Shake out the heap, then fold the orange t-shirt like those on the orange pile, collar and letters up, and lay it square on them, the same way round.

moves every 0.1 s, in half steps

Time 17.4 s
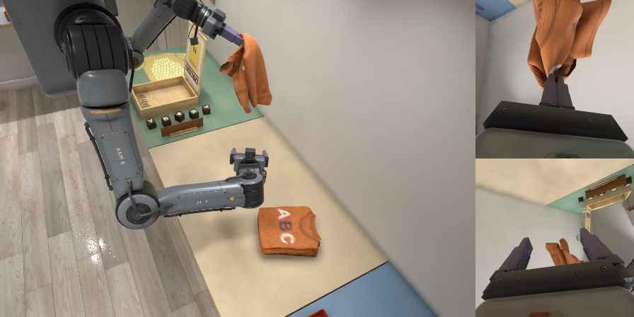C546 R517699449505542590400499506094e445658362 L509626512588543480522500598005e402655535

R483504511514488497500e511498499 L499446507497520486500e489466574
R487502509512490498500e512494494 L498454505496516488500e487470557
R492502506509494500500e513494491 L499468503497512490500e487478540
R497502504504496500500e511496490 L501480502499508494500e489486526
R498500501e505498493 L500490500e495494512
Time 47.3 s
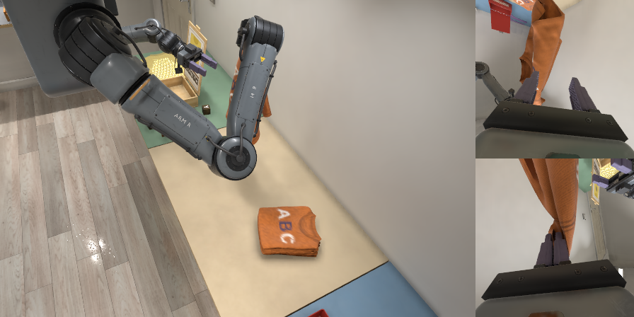C546 R519617490514547587401500516006e499630374 L481666530581521445556500583060e354650544

hold
hold
hold
hold
hold
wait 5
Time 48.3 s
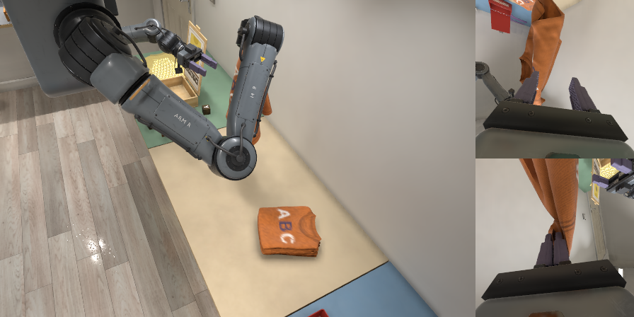C546 R519617490514547587401500516006e499630374 L481666530581521445556500583060e354650544

hold
hold
hold
hold
hold
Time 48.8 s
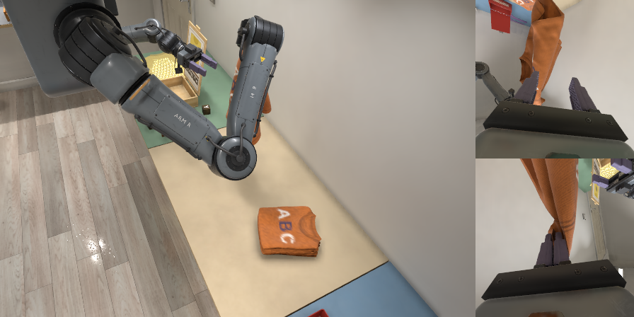C546 R519617490514547587401500516006e499630374 L481666530581521445556500583060e354650544

hold
hold
hold
hold
hold
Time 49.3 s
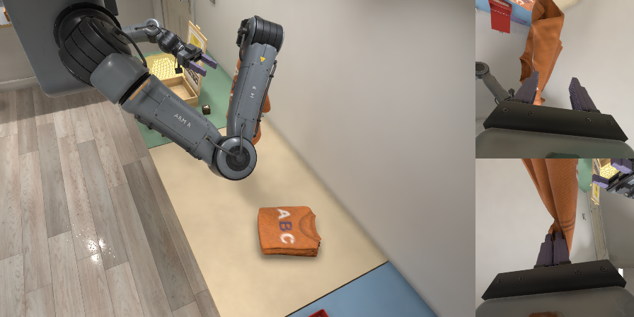C546 R519617490514547587401500516006e499630374 L481666530581521445556500583060e354650544

hold
hold
hold
hold
hold
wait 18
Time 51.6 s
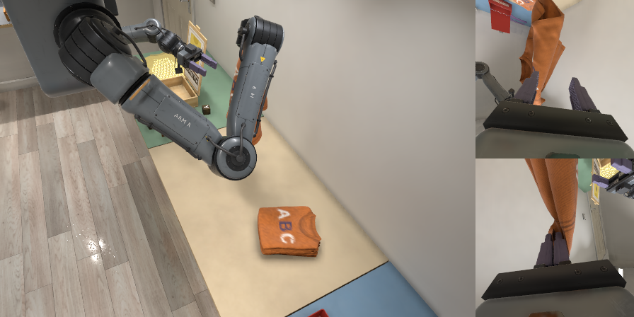C546 R519617490514547587401500516006e499630374 L481666530581521445556500583060e354650544

hold
hold
hold
hold
hold
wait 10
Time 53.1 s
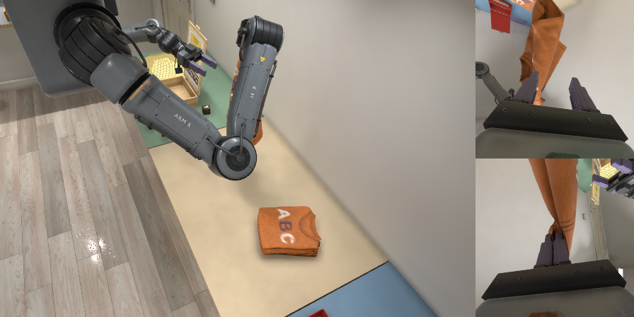C546 R519617490514547587401500516006e499630374 L481666530581521445556500583060e354650544

hold
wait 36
R500500500501500497500 L499500498
R500498500499498494500 L500500496499498498500
R500498500497496486500 L498498492499496498500
R503498501496496479500 L498494488499494498500
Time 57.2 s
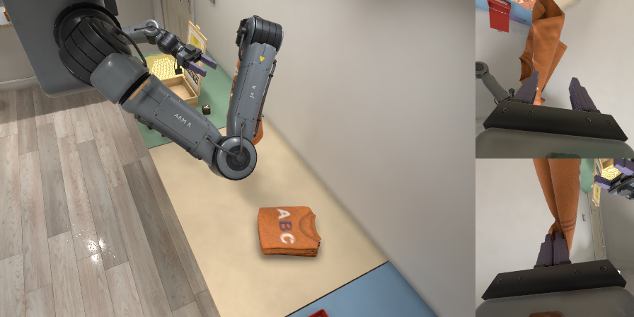C546 R519616490516547587401506515006e500630374 L481666529582520446555500583060e353650542

R503498501496496475500 L497494486499494498500
R504498498494496471500 L496494484499494498500
R504498498494496471500 L498492483499492498500
R502498499494494471500 L498492483499492498500
R502498499494494471500 L499494485499492498500
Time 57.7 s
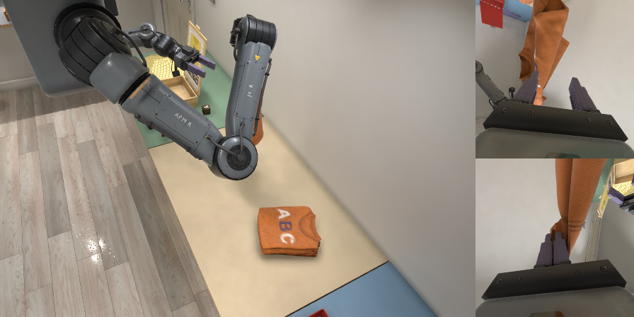C546 R520616490524546585406532509006e500629373 L480664525585519452549500587060e349652536

R503498501494494471500 L496494484499494498500
R503498501493494470500 L496494484499494498500
R502498499495496469500 L498492483499492498500
R502498499496496471500 L500494482499492498500
R502498499494494471500 L498494483499494498500
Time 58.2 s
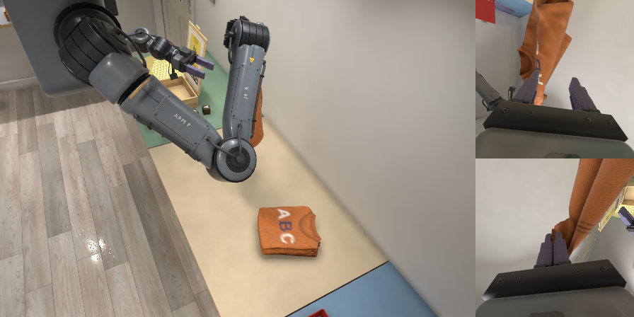C546 R521616490533543584418558502006e499630371 L479663520589517457543500590060e346653529

R503496501494494471500 L499494485499494498500
R503498501494494471500 L499494485499492498500
R502498499494494471500 L501494484499492498500
R502498499496496471500 L501494484499492498500
R503498501496496471500 L499494485499492498500
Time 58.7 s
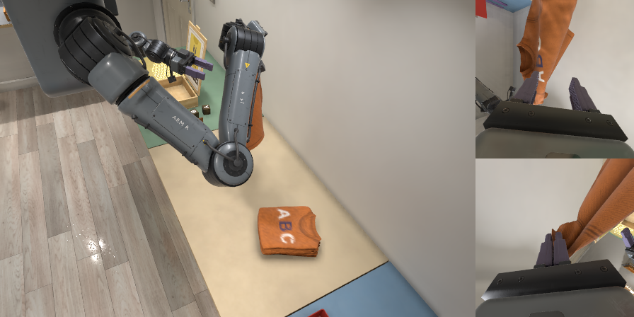C546 R521615490539537584437578495006e497631369 L479661516592515464537500593060e343654521

R503498501494494471500 L499496485499494498500
R503496501494494471500 L501496484499494498500
R502496499495494469500 L501494484499492498500
R500498500495494469500 L501494484499492498500
R502498499494496471500 L502496486499492498500
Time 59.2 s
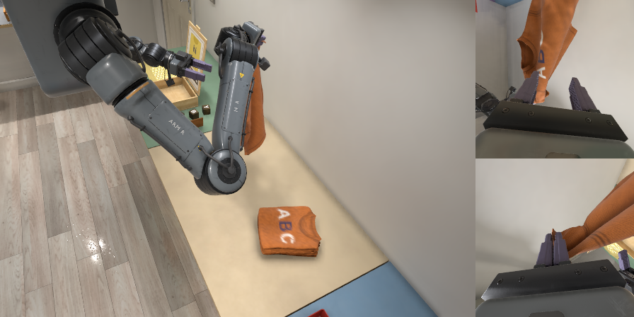C546 R522614490544530584463592487006e493634365 L479660512594513470530500595060e341654513

R502498499491498473500 L502494486499492498500
R502498499488498472500 L501494484499494498500
R503500501486498473500 L502496486501494497500
R503500501486500473500 L503496485501494497500
R502500499484500474500 L502496483499494498500
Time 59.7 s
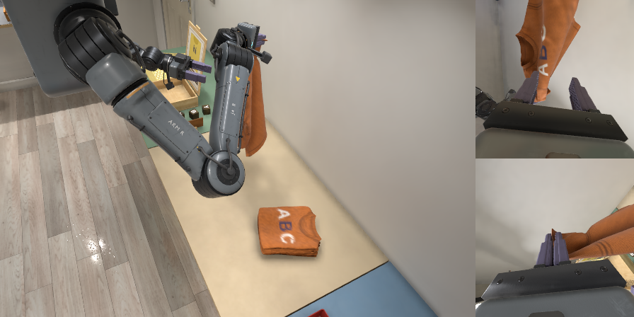C546 R523614490550528582488596475006e492634364 L480658507596511476524500597060e340655505

R502500499484500474500 L502496486499494498500
R502500499484500474500 L502494486499492498500
R502500499484500474500 L501496484501492497500
R502498499484500474500 L502496483501494497500
R503498501486500473500 L503496485499494498500
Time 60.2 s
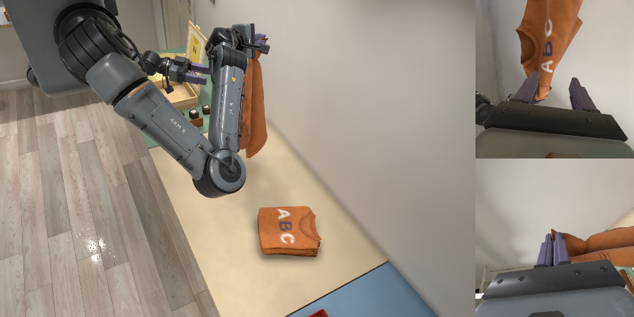C546 R523614490557527578511591461006e493633365 L480657503598509482518499598060e339654496

R503500501486500473500 L503496485499494498500
R502500499484500474500 L502496483499494498500
R504498498484502474500 L503496485499492498500
R503498501486502473500 L503496485499492498500
R503500501486500473500 L503496485501494497500
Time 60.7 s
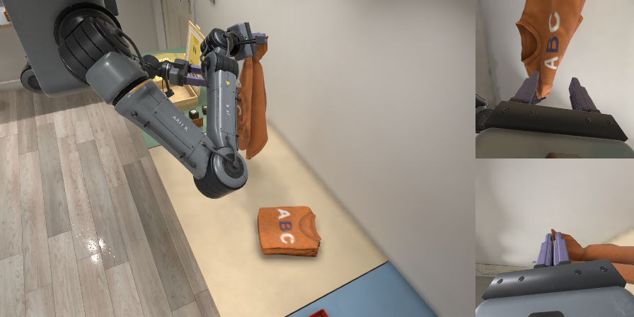C546 R524614490564522574532579448006e494632364 L481656499599508489511500599060e339652487

R503500501483500473500 L503496485501494497500
R503498501483500473500 L503496485499494498500
R502498499484500474500 L503498485499494498500
R503498501486500473500 L503496485499494498500
R503500501486500473500 L503496485499492498500e505490461
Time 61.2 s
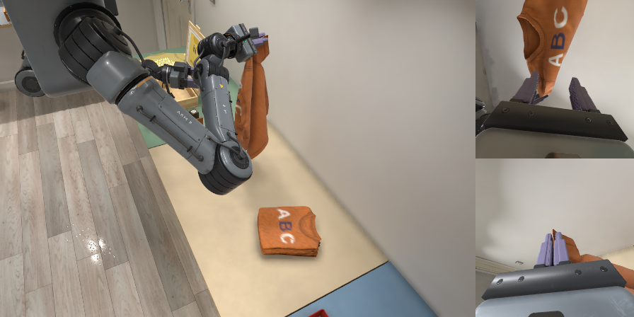C546 R524614490568516571550560438006e497630367 L482655494600506494506500600060e339650479

R504500500484502474500 L503496485501492497500e505490461
R504500498484502474500 L505498484501494497500e504490469
R501498502485500476500 L505498488499496498500
R501500502487500480500 L503498489499496498500
R501500502492500484500 L503498492500496500500
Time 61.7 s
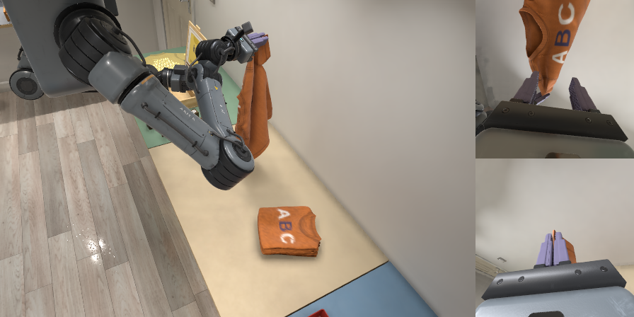C546 R525614490572510569561538431006e498631370 L483654491600503500500500600060e341648471

R500500500495500491500 L502500495
R500500500
R500500500499500498500
hold
hold
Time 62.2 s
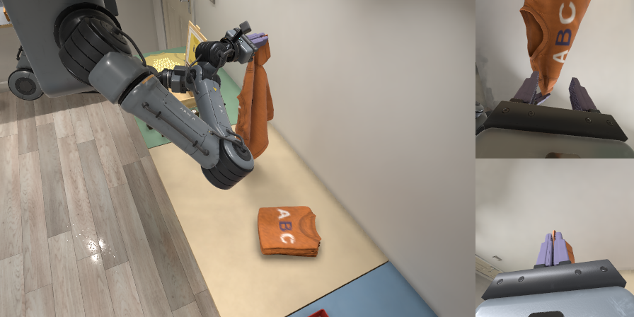C546 R525614490572508569563534430006e498631371 L484654490600504501499500600060e341647470

hold
hold
hold
hold
hold
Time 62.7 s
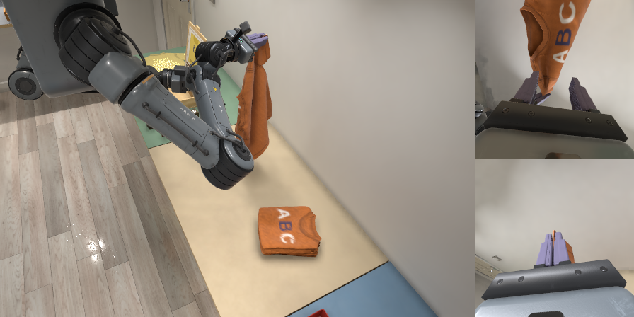C546 R525614490572508569563534430006e498631371 L484654490600504501499500600060e341647470

hold
hold
L504496495501498497500e503502501
L511494492500496496497e505504502
L524488485500492496500e514508502
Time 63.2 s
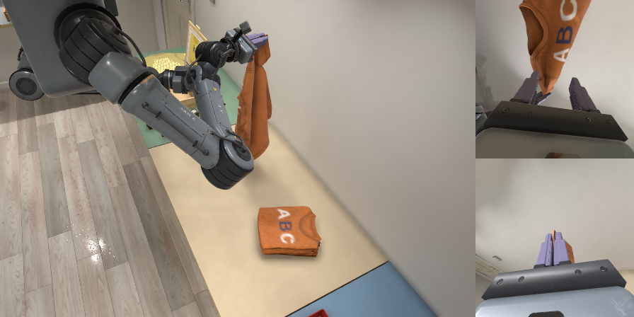C546 R525614490572508569563534430006e498631371 L485653489600502503497500600060e341648470

L528486481500490496500e519512501
L520490487500494496500e513514516
Le501514533
L500500500500500500497e496514540
L511494492501496497500e510512515
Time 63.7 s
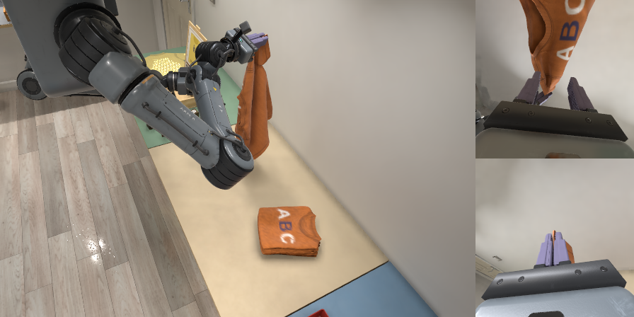C546 R525614490572508569563534430006e498631371 L489651486600499507493500600054e344652476

L532484479501490493500e533506476
L534484478501490493500e534506478
L515492490e517512511
Le503516537
L506496495500498500497e509514527
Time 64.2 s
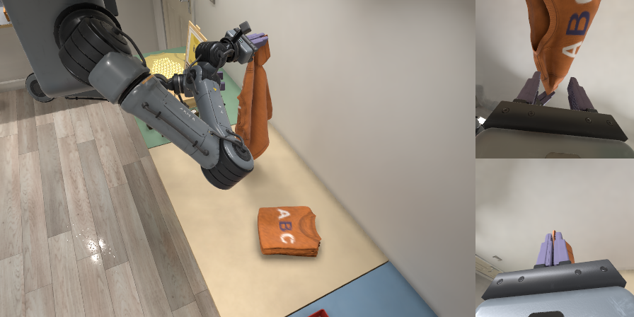C546 R525614490572508569563534430006e498632371 L494649483599495512487499599054e349655477

L527486482500492496500e532508488
L534482478501488493500e542504472
L522490486e527508500
Le514514531
L504498498501498497500e512514532
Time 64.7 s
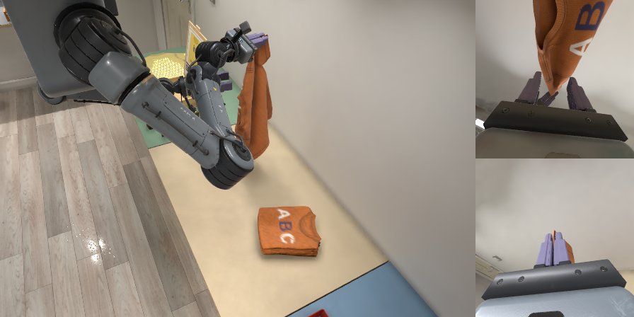C546 R525614490572508569563534430006e498631371 L499646480598492518481499598051e356657478

L517490489500494496500e525508500
L527486482500492496497e535502477
L523488483500494496500e529502482
L513492491501496497500e521504496
L505498497
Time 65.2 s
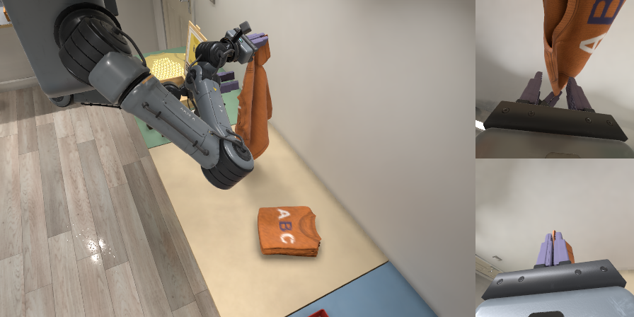C546 R525614490572508569563534430006e498631371 L504643476596488523476500597048e363659477

hold
hold
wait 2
L505498502
L513498504
L529496508e531510516
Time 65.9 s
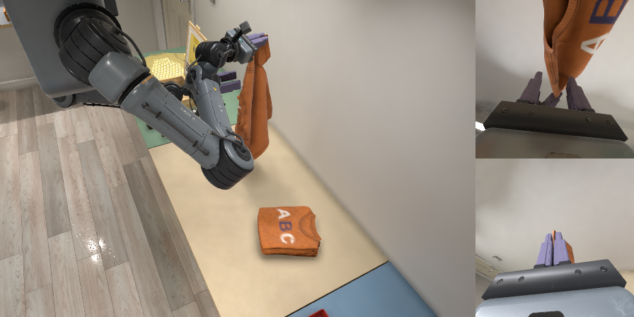C546 R525614490572508569563534430006e498631371 L506643477596488524476500597048e365659477

L539494509e546516528
L542492512e547512521
L540494511
L529496508
L518498504e521504514
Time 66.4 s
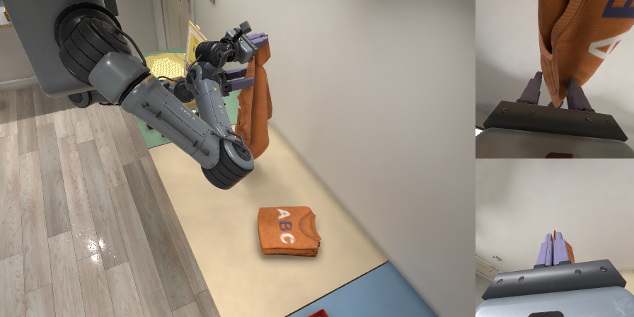C546 R525614490572508569563534430006e498631371 L516642480596488524476500597048e376662481

L508500503500500500500
hold
hold
L500500500500500500485
hold
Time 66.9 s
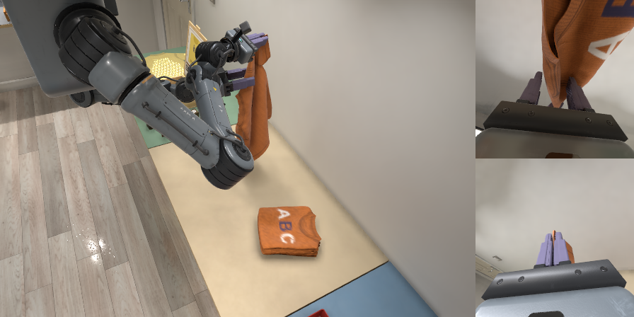C546 R525614490572508569563534430006e498631371 L517642480596488523476500597048e378662482

hold
hold
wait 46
L500500500500500500490
L500500500500500500490
L500500500500500500490
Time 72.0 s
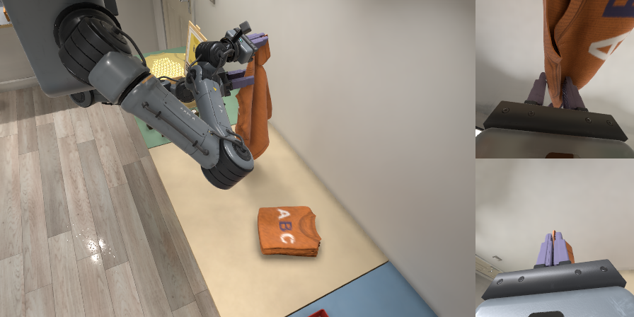C546 R525614490572508569563534430006e498631371 L517642480596488523476500597033e378662482

hold
hold
L500500500500500500490
hold
L500500500500500500497
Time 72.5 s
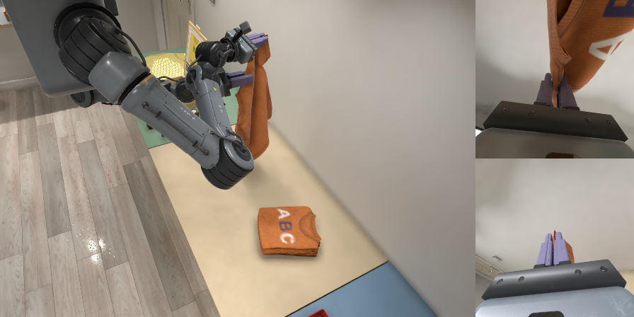C546 R525614490572508569563534430006e498631371 L517642480596488523476500597012e378662482

hold
hold
L500500500500500500494
L500500500500500500494
hold
